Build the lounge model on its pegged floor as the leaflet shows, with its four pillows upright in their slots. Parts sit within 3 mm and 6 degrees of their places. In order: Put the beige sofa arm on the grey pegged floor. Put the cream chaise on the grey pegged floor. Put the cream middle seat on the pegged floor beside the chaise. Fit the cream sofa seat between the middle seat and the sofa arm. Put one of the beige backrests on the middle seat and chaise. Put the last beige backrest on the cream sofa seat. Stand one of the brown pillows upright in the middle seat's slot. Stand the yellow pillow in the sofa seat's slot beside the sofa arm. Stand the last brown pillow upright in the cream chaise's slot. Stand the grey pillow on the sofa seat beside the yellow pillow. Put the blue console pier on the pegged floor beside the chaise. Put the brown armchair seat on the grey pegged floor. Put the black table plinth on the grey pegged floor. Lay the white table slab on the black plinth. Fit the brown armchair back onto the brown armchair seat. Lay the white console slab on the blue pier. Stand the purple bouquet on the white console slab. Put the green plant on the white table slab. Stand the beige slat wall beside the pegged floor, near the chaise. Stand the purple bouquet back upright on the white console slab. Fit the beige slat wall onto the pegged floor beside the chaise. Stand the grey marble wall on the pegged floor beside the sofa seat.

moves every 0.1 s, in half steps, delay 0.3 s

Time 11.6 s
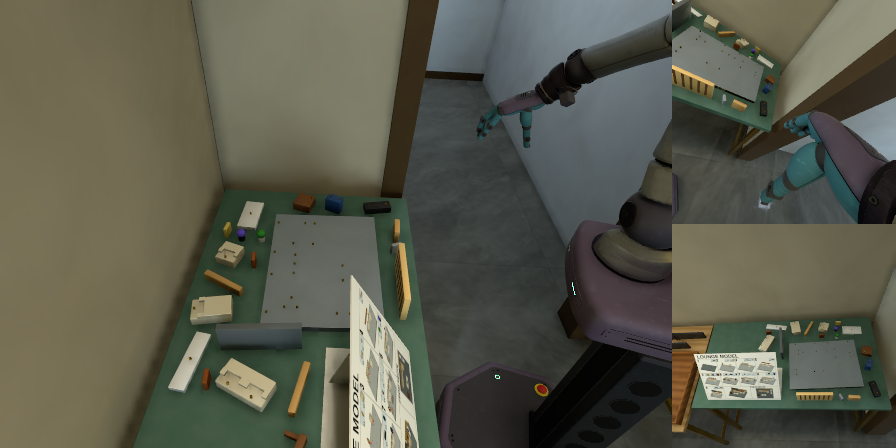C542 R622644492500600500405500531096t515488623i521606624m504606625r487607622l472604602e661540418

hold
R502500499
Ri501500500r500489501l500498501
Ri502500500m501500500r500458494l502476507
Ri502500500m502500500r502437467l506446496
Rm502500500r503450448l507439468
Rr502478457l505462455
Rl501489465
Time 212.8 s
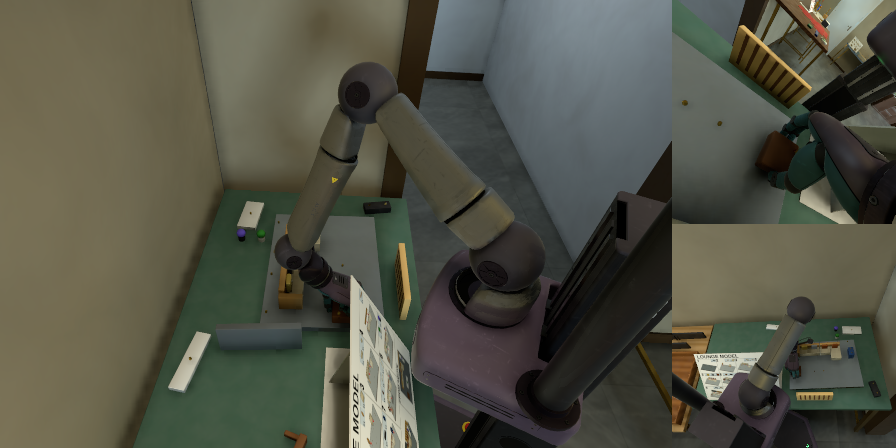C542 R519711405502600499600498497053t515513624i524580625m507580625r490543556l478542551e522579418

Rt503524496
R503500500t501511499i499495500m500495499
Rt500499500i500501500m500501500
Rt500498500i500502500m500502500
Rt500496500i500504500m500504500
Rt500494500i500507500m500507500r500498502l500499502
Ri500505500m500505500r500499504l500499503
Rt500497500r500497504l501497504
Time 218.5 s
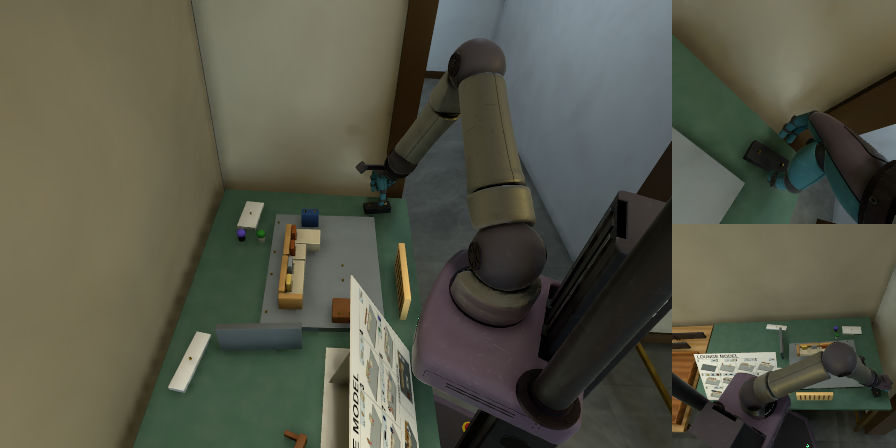C542 R548706508500600500486500599054t515512624i524581625m507581626r490540566l479539559e573577443

R503516498
R505532497500498500500t500505500i500496500m500496500
R505544497t500507500i500497500m500497499r500500499
R503544498t500504500i500497500m500496500r499500500e524538523
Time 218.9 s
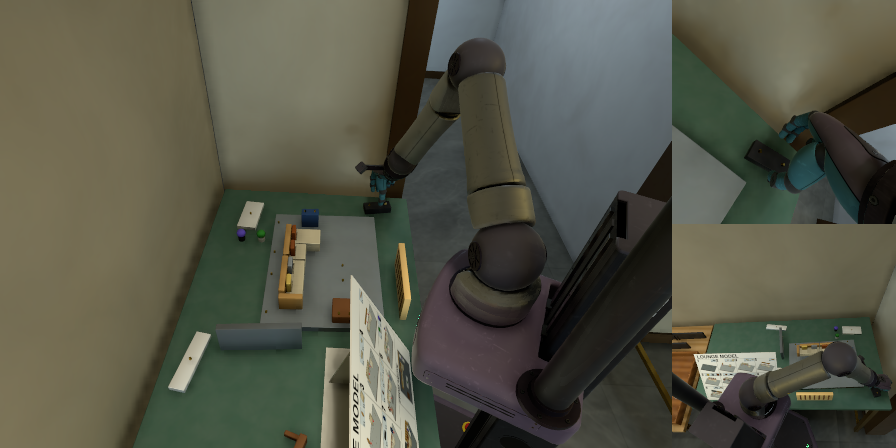C542 R547706508500600500486500599054t515512624i524581625m507581626r490540566l479539559e573577443

R502536499t500507499i500496499m500496499r500500499
R500526497t500499500i500499500m499500500r500500501
R500514497m500501500
Rm500501501
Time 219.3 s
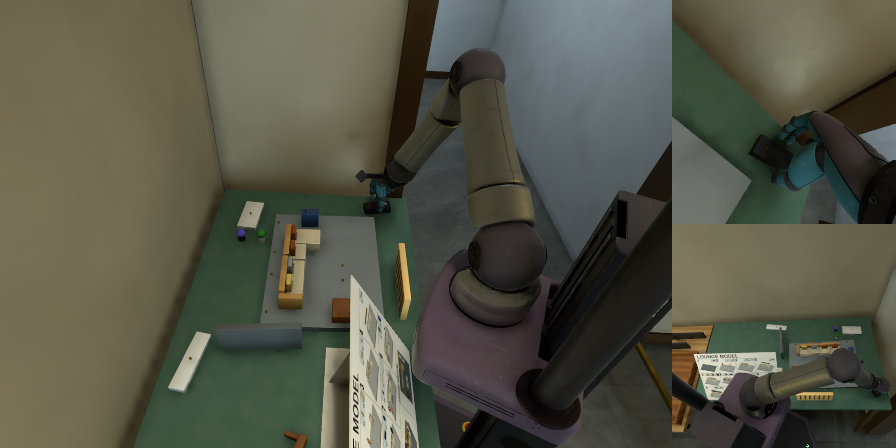C542 R548713508500600500485500599045t515518624i524578625m507577625r490540566l479539559e576582446

hold
Rt500506500i500494500m500494500
Rt500502500i500497500m500497500r500500499
Rt500508499i500497500m500496499r500500498l500500499
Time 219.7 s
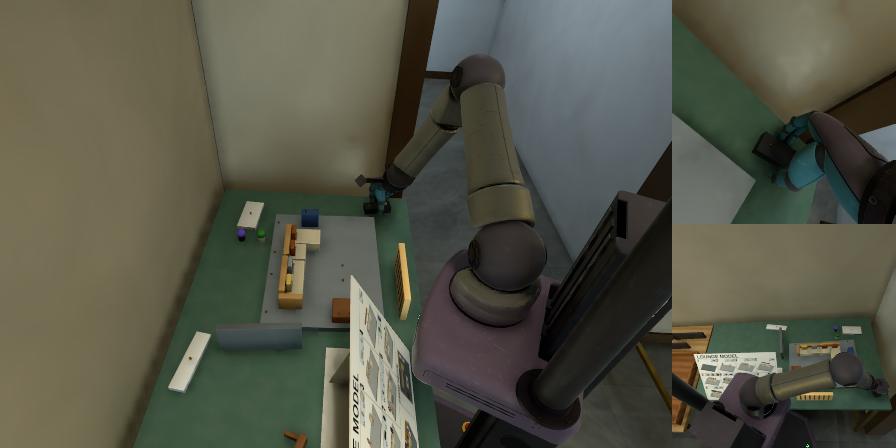C542 R548716508500600500485500599045t515517624i524577625m506577625r490540567l479539559e577586448

Rt500504500i500496500m500495500r500500499l500499500
Ri500495500
Rt500503500i500495500m500495500r500500501l500500501
Rt500501500i500499500m500499500
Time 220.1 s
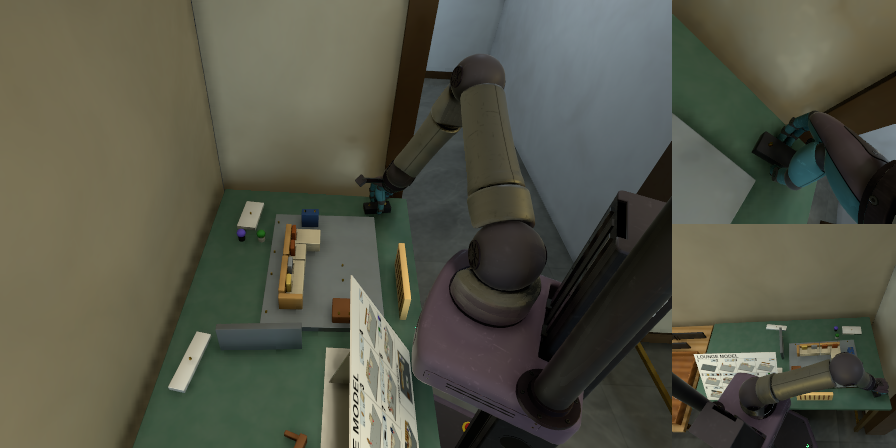C542 R548716508500600500485500599036t515522624i524573625m506573625r490540565l479539559e577586448

Rt501511498i499496499m500495498r500500499l500501499
Rt502520495i499492498m500492497r500500497l501500497
Rt502524493i499489497m499489496l501500497
Rr500500497
Rt502523493i498487497m499487496r500500497l501500497
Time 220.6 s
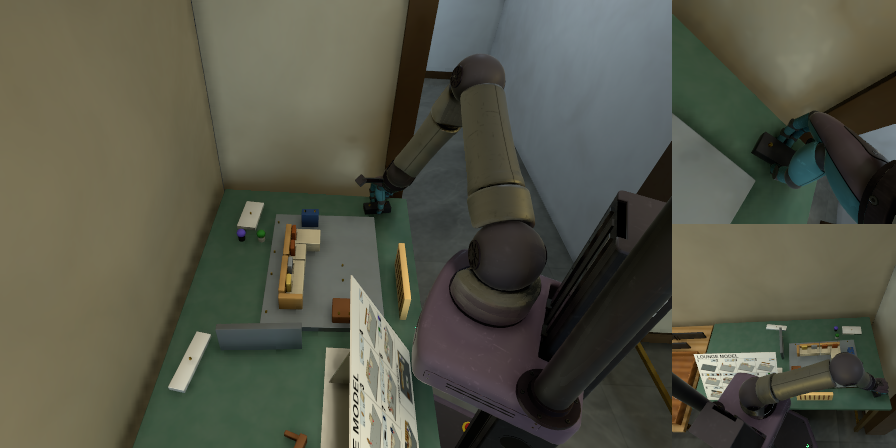C542 R548716508500600500485500599031t515523624i524569625m506569625r490540566l479539559e577586448

hold
Rr500500497
Rt502524493m500488496r500500497l500500498
hold
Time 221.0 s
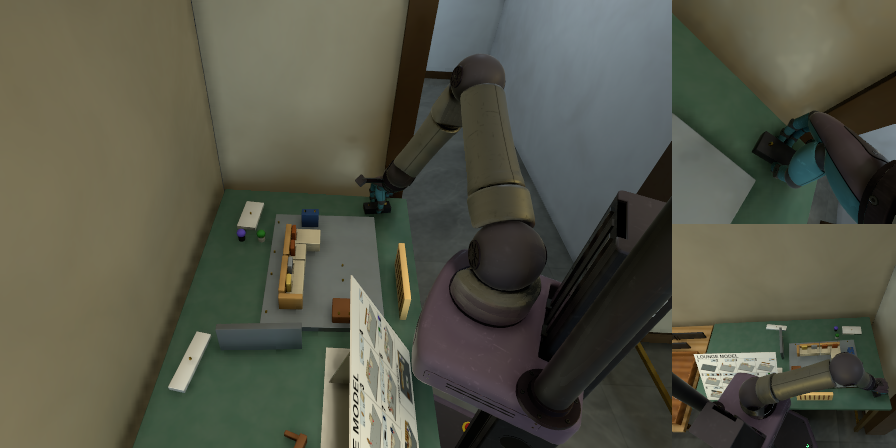C542 R548716508500600500485500599029t515525624i524569625m506569625r490540562l479539556e577586448

R502494496
R502478496i499488497r500501498l500501499
R501458494500498500500
R494444482500488500500t501523493i499489497m500489496l500501499
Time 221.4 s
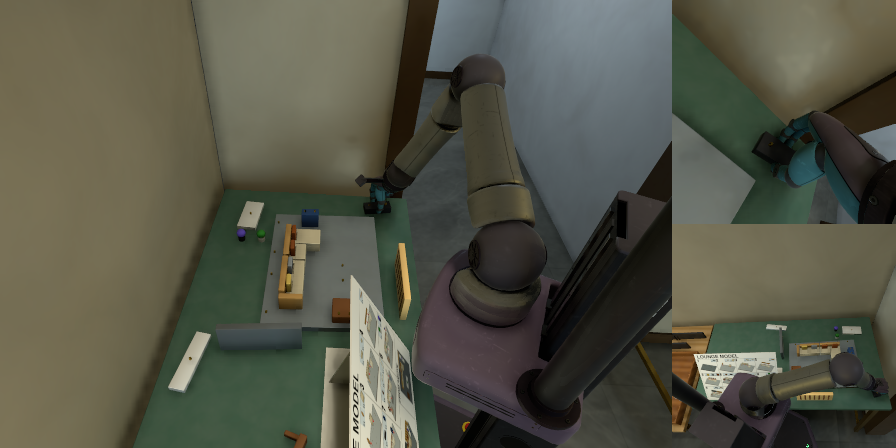C542 R548716508500600500485500599029t515525624i523568625m506568625r490540559l479539553e578586448

R487442465500476500500r499501499l500501499
R479452444500464500500
R472466427500458500500
R468478417500454500500m499489496r500502499l500501499
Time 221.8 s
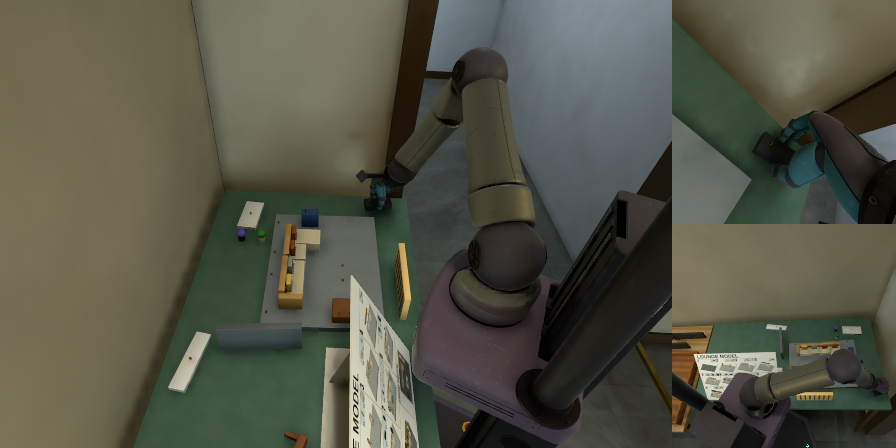C542 R547711507500600500483500598029t515525624i523568625m506568625r491540557l479540552e577581445

R465486414500452500500
R464492412500452503500
R464494412500452503500
R464496412498454501500
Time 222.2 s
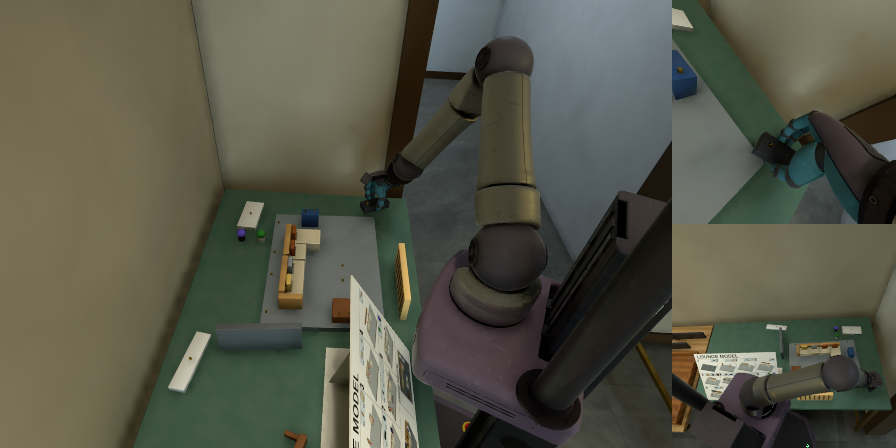C542 R543704495501600500460500592029t515525624i524568625m507568625r490542556l478541551e586575441

R466496411500454500500
R466498411500454500500
R466498411498452501500
R465496414498452501500
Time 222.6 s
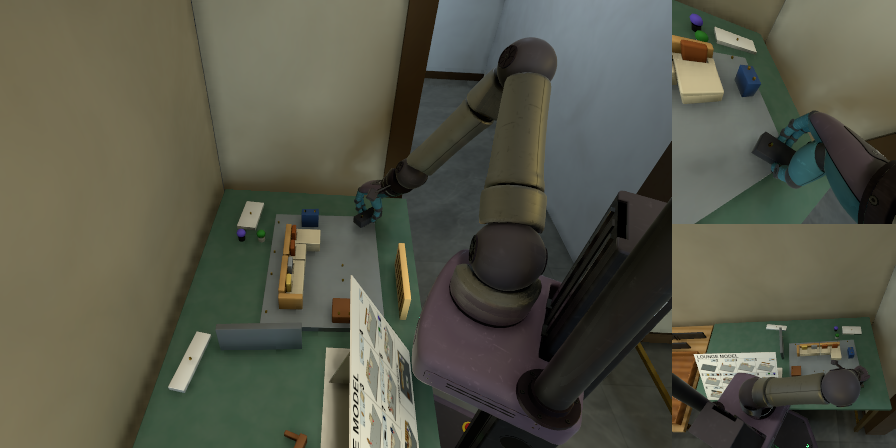C542 R536703480500600500435500576029t515525624i524568625m506568625r490543556l478542551e595575440

R465496414498452501500
R466498411500454500500
R466498411501454502500
R464500412501454502500
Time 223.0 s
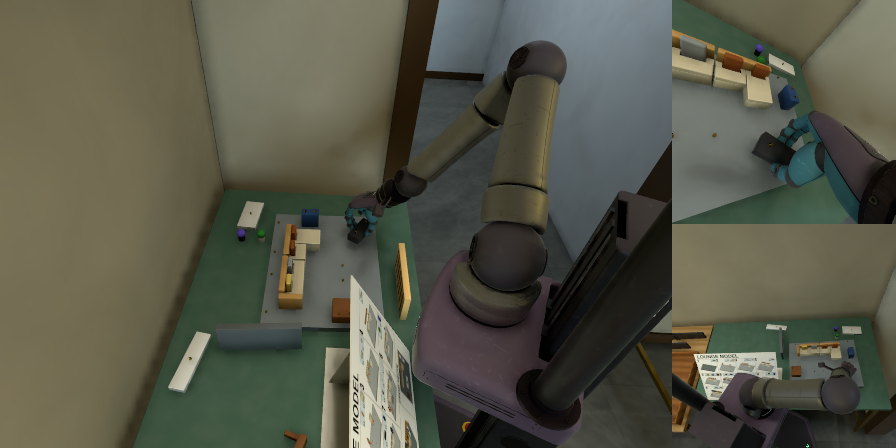C542 R530703465500600500416500554029t515525624i524568625m506568625r490543556l478542551e600576439

R467504416498454501500
R471512425498458501500
R476520439498464501500
R485526459500474500500
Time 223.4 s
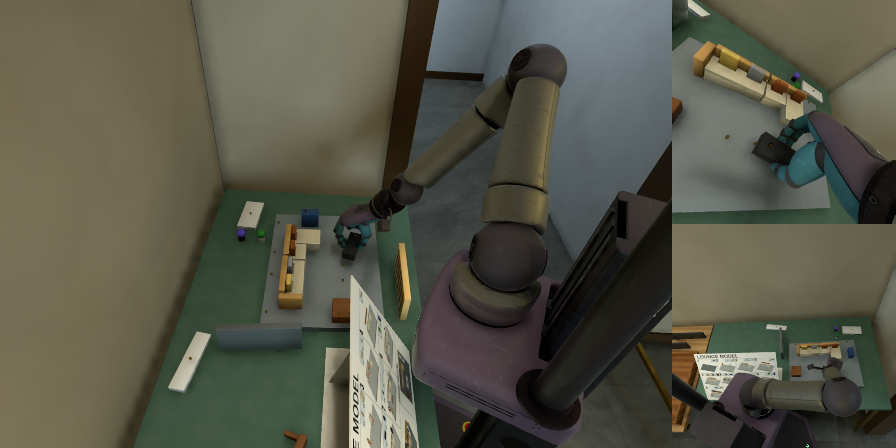C542 R524703449500600500404500528029t515525624i524568625m506568625r490543556l478542551e600578440

R492528479500482500500
R499520491
hold
hold
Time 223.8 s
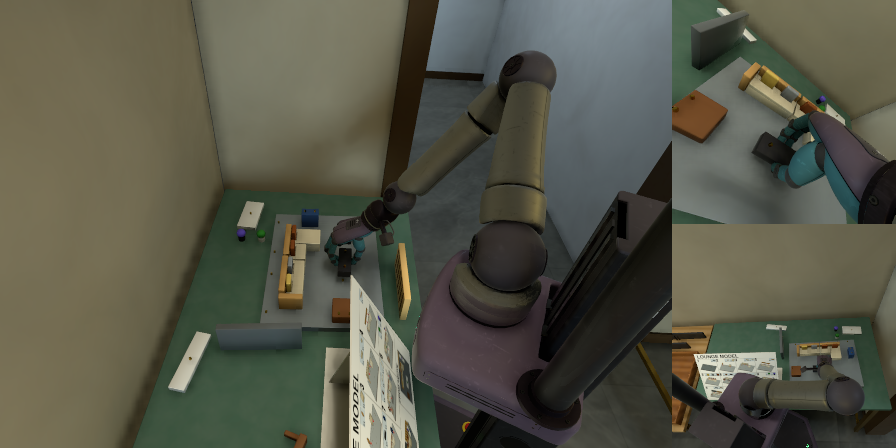C542 R519706438500600500400500505029t515525624i524568625m506568625r490543556l478542551e598583444

hold
hold
Rt503523493
hold
R500498500
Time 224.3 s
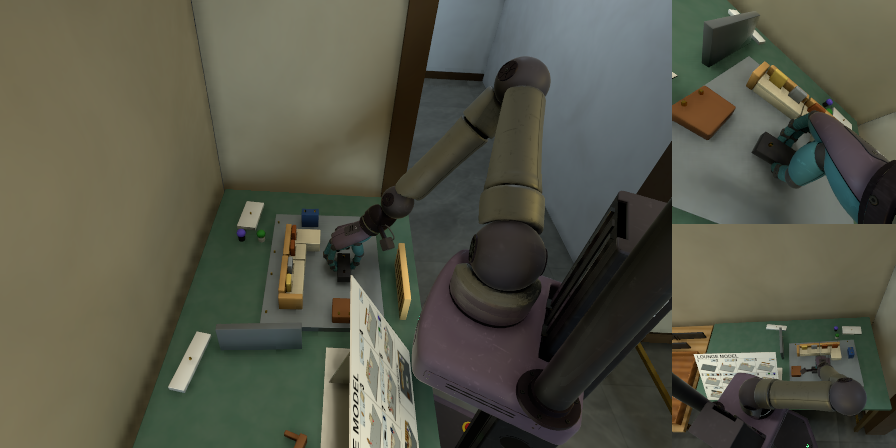C542 R519708437500600500400500501029t515525624i524568625m506568625r490543556l478542551e598585445

hold
hold
hold
hold
R499502498501498502500
